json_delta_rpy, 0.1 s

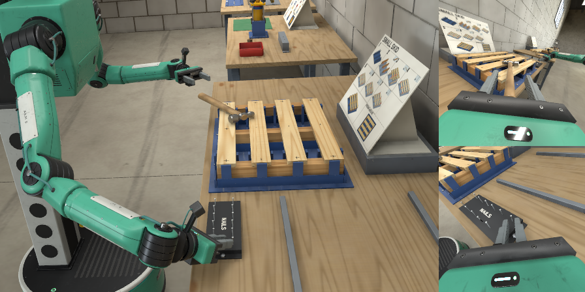R 596 -630 43, 62 63 -47, 71 -70 0, 14. L 493 259 156, 54 -84 2, -84 -54 0, 60. Base. Camera 647 -1528 749, -5 89 -45, 100 2 -6

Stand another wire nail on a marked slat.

{"left": {"position": {"x": 2.9, "y": -5.6, "z": -8.6}, "rotation": {"roll": -0.5, "pitch": 0.5, "yaw": 0.0}}}
